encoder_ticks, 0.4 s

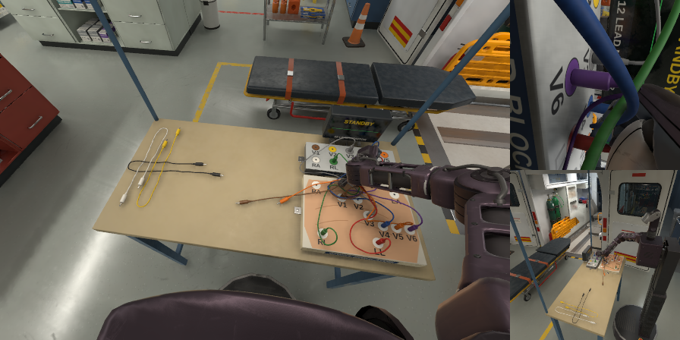R joints 71 40 -119 77 6 -65 67, 584 -343 902, 17 -77 -62, 98 16 8, 2, tips 13 28 90, 16 47 92, 6 37 54, -9 36 48, -18 35 43. Torso joints 783. Base. Head 8 57. Camera 119 8 1491, 54 8 -84, 14 -99 0
2853,2502,692,2922,2112,1314,2807,2,13,28,90,16,47,92,6,37,54,-9,36,48,-18,35,43,783,0,0,2048,2139,2697

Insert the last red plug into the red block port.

2910,2566,717,3020,2186,1360,2790,20,14,16,91,13,62,92,5,36,61,-8,33,56,-17,33,49,783,0,0,2048,2138,2697
